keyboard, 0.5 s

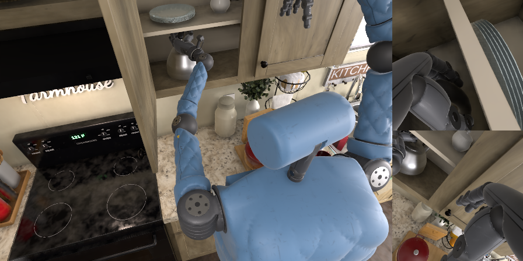R 292 247 733, 0 100 0, -24 0 97, 96, tips 17 -13 122, 29 106 123, 6 107 125, -18 107 121. L -82 383 1046, 5 -30 95, 99 -12 -10, 47, tips 17 -15 123, 26 -78 125, 6 -78 125, -15 -78 121. Camera 1176, -4 70 72, 100 5 0

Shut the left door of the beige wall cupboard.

L> a1 s10 q2 z4 thumb 0 4 1 index 0 -4 0 middle 0 -4 0 ring 0 -5 0
